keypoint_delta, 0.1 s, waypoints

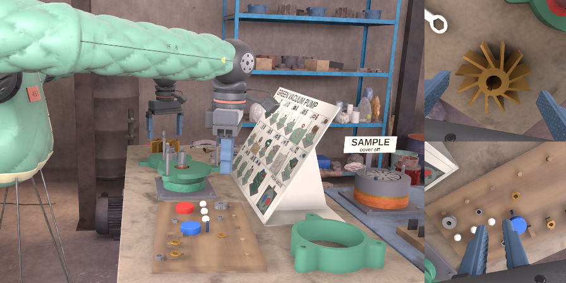R 37 242 856, 0 100 0, -16 0 -99, 20. L -159 322 1539, 0 100 0, -79 0 -61, 110. Camera 389, 1 22 98, 100 -3 0

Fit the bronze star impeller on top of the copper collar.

R507510484492500500509500499 L500499500
